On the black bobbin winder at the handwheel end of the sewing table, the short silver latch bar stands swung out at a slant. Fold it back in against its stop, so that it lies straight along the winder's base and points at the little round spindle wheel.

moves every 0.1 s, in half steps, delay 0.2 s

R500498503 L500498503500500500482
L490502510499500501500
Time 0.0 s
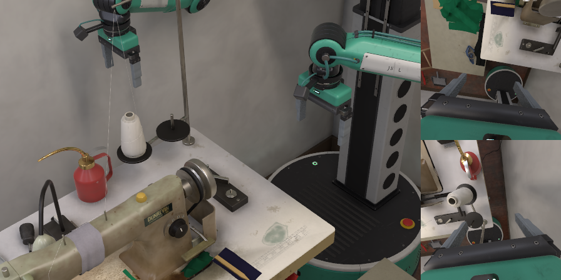C539 R436744618500600500435501576110e478724694 L551740552500600500435500576110e642695538

L474512522497500503467
L453522538496500504500
L436532549494500506482
L427538552494500506500
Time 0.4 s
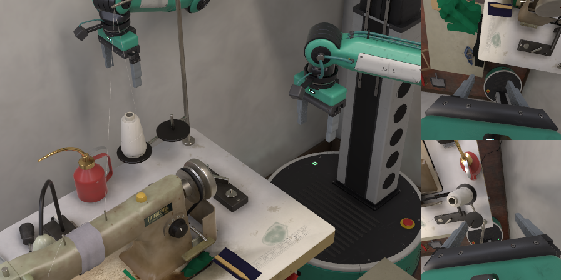C539 R436743618500600500435500576110e478724694 L548742555499600499435500576073e640697539

L429542553496502507482
L430546552494502508500
R503498503 L430550552494500508481
L434552550493500507500
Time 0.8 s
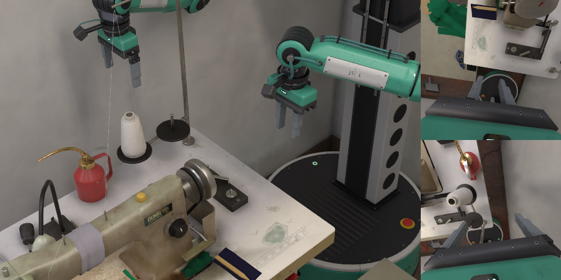C539 R436744618500600500435500576110e478724694 L532751566495600495436500577037e626706542

L436556549493500507482
L439562546494500508500
L442566543494500508500e450530535
L450562535494500508500
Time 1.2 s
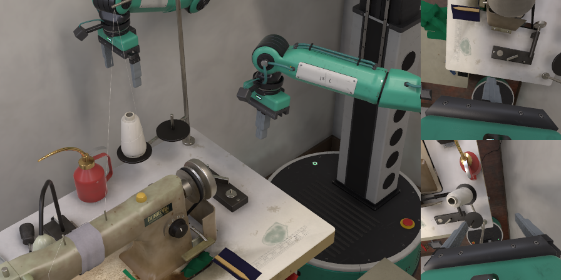C539 R436744618500600500435500576110e478724694 L518763576490599491436501576000e612715549

L462554527496502507500
L476542518
L487528513497500503500
L494514506
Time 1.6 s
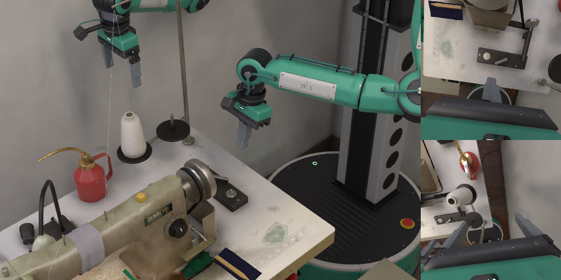C539 R436744618500600500435501576110e478724694 L508776583485598488436500577000e604721557

hold
hold
hold
L501498501
hold
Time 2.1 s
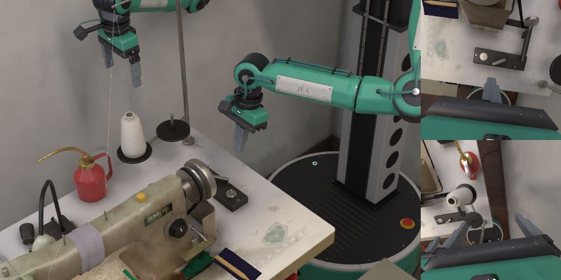C539 R436744618500600500435501576110e478724694 L507779584484598486436500577000e602723559

L503496503
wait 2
L500504500
L493530501
L486560503
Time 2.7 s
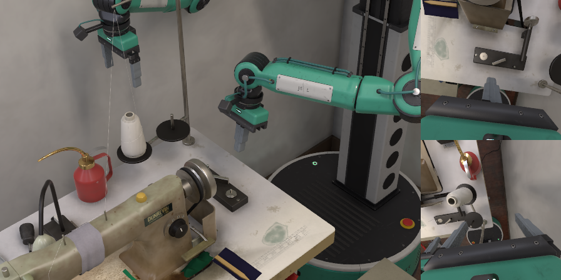C539 R436744618500600500435501576110e478724694 L507779584484598486436500577000e602723559

L486576500501498501500
L489574500
L492556497e487510515
L494536497
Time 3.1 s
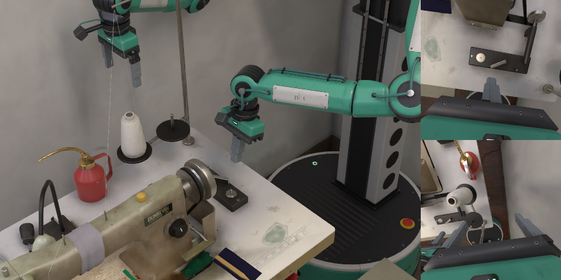C539 R436744618500600500435501576110e478724694 L504790584484598487436500576000e601726563

L492518491
L490510490
L486502489
L485498487
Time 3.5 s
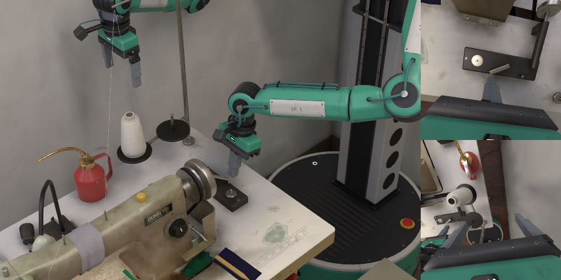C539 R436744618500600500435501576110e478724694 L502799583484598487435500576000e599728565

L483496486
L482496490
L487496493
L494496494
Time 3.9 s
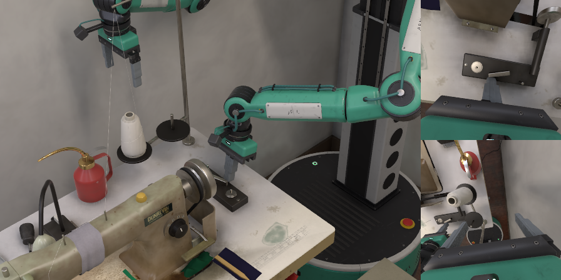C539 R436744618500600500435501576110e478724694 L500800580484598487435500576000e597727566

hold
hold
L499498499
hold
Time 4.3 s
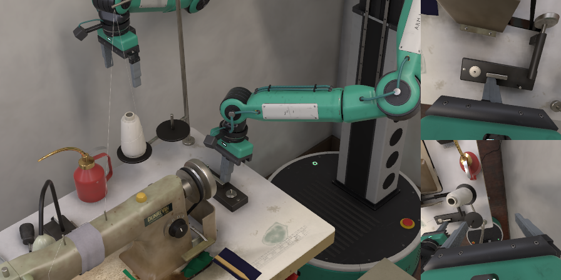C539 R436744618500600500435501576110e478724694 L498800579484598487435500576000e595727566

L500498500
L507492504
L517482511497500500540
L525460520497500500540
L529436524500500500540
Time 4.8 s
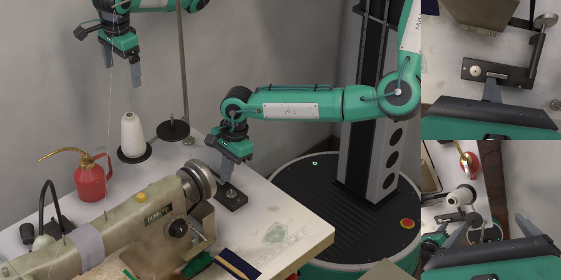C539 R436744618500600500435501576110e478724694 L498799580484598487435500576000e595727566

L529416524500500500540e516482473
L528408523500500500540e512478472
L524414521500500500539e506480477
L520430517
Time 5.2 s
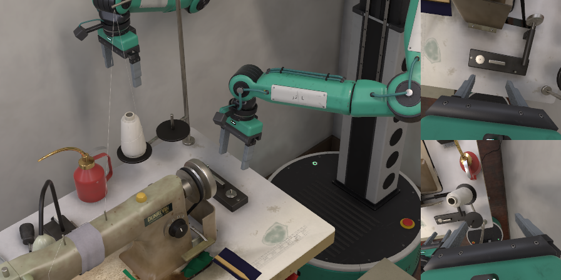C539 R436744618500600500435501576110e478724694 L504785584484598486435500576082e600725562

L511460509
hold
L501498501
hold
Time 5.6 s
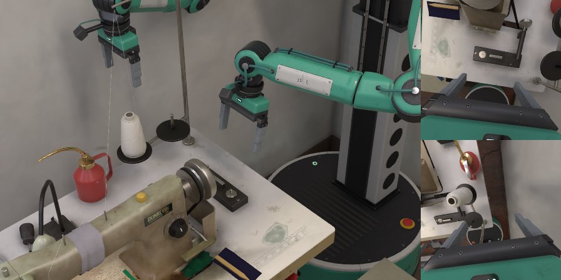C539 R436744618500600500435501576110e478724694 L507773587484598486435500576110e601722558

hold
hold
hold
hold
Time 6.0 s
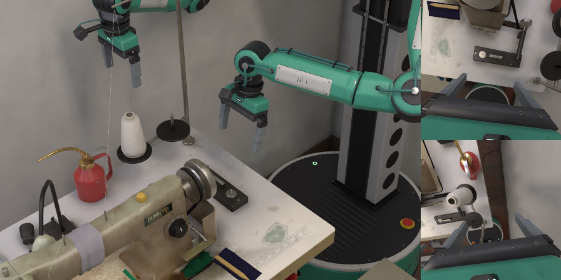C539 R436744618500600500435501576110e478724694 L507773587484598486435500576110e601722558

hold
hold
hold
hold
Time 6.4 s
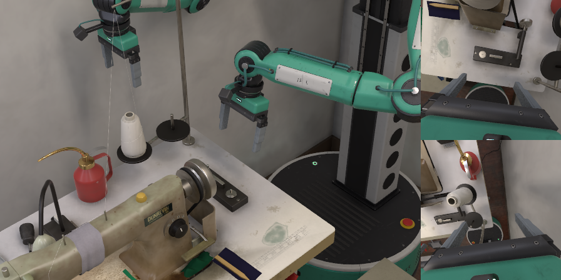C539 R436744618500600500435501576110e478724694 L507773587484598486435500576110e601722558

done
